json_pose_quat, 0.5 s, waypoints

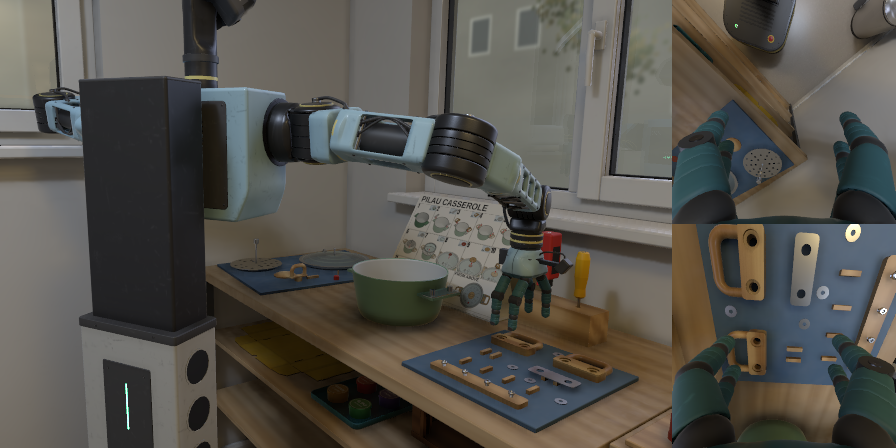R 280 -575 104, 0 0 -100, -91 42 0, 101, tips 19 -59 131, 19 58 131, -19 59 131, -19 -59 131. L 349 286 289, -1 0 -100, -30 95 0, 112, tips 19 66 131, 19 -66 131, -19 -66 131, -19 66 131. Base. Camera -799 -678 446, 89 42 -16, 42 -91 1
{"right": {"position": [0.280, -0.575, 0.104], "rotation": [0.002, -0.537, 0.843, 0.001], "gripper": 0.101, "thumb": [0.019, -0.059, 0.131], "index": [0.019, 0.058, 0.131], "middle": [-0.019, 0.059, 0.131], "ring": [-0.019, -0.059, 0.131]}, "left": {"position": [0.349, 0.286, 0.289], "rotation": [0.003, 0.153, -0.988, 0.000], "gripper": 0.112, "thumb": [0.019, 0.066, 0.131], "index": [0.019, -0.066, 0.131], "middle": [-0.019, -0.066, 0.131], "ring": [-0.019, 0.066, 0.131]}, "base": [0.000, 0.000, 0.000]}

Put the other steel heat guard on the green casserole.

{"right": {"position": [0.251, -0.622, 0.087], "rotation": [0.001, -0.113, 0.994, 0.002], "gripper": 0.102, "thumb": [0.019, -0.059, 0.132], "index": [0.019, 0.059, 0.131], "middle": [-0.019, 0.060, 0.131]}}
